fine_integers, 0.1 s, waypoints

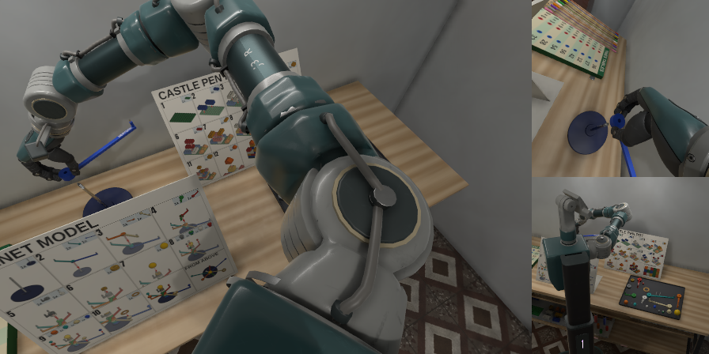R 643 -131 202, -1 -1 -100, 79 61 -1, 22, tips 14 28 124, 24 65 125, 7 66 125, -10 43 56, -22 42 51. Base. Head -62 58. Camera 87 -65 696, 25 -47 -85, -88 -47 0
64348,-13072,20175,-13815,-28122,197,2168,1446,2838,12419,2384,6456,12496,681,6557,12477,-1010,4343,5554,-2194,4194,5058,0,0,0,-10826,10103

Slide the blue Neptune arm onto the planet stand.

64364,-12945,18914,-13710,-28220,74,673,1587,4765,11816,2277,5557,12237,636,5458,12005,-1023,4372,5533,-2126,4112,5119,-27,-4,-6,-10785,10095
